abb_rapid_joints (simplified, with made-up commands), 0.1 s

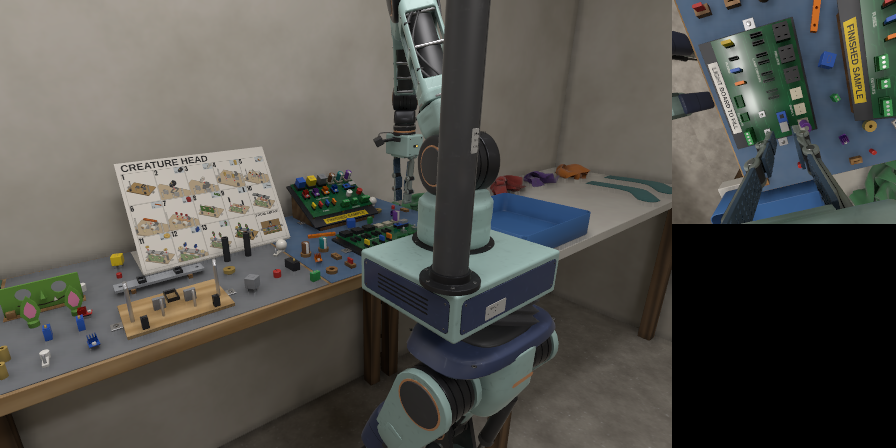R joints 13 28 -24 106 15 48 -134, 432 -251 121, 1 0 -100, 100 -1 1, 29. Torso joints 393. Base. Camera -444 580 448, 79 -53 -33, -56 -82 -3
MoveAbsJ [13.1,28.3,-23.9,106.3,15.1,48.0,-134.0], v10, fine, tool0;
g_MoveTo 28.7;
Set_torso [393.4];
Set_base [0.0,0.0,0.0];

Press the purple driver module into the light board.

MoveAbsJ [11.3,25.9,-26.2,103.7,14.0,53.4,-133.2], v300, fine, tool0;
Set_base [-0.1,0.0,0.0];
